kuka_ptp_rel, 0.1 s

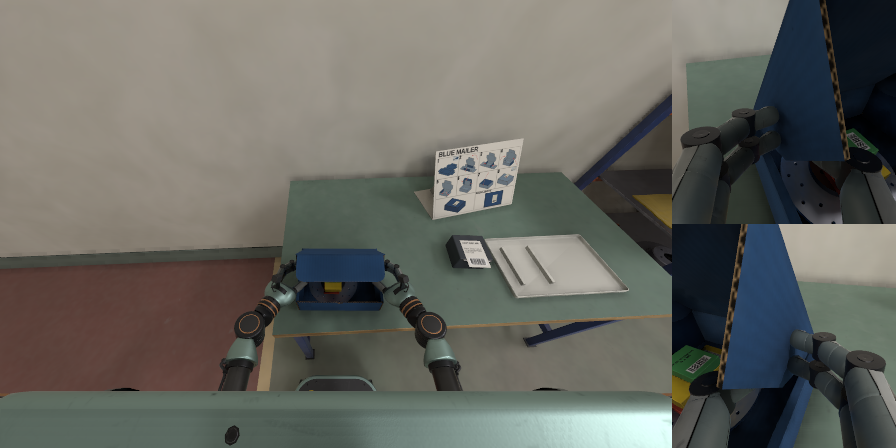R joints -25 -1 103 81 -24 3, 470 -140 935, 88 40 -25, 42 -91 0, 0, tips 0 -6 145, 12 12 147, -12 9 145. L joints -25 -5 104 75 -26 4, 468 114 936, 87 -42 -26, -43 -90 0, 3, tips 0 9 146, 12 -12 146, -12 -10 147. Torso joints 840. Base. Head 0 52. Camera 124 -2 1596, 62 0 -78, 0 -100 0

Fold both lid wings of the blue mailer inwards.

R: PTP_REL {A1 -0.09, A2 0.13, A3 0.07, A4 0.18, A5 0.03, A6 -0.06}
L: PTP_REL {A1 -0.04, A2 0.17, A3 0.04, A4 0.17, A5 0.04, A6 -0.01}
L: GRIP(8.4)
L: SET_thumb({thumb_x 0.0, thumb_y 1.6, thumb_z 0.1})
L: SET_index({index_x 0.0, index_y -1.8, index_z 0.0})
L: SET_middle({middle_x 0.0, middle_y -1.7, middle_z 0.1})
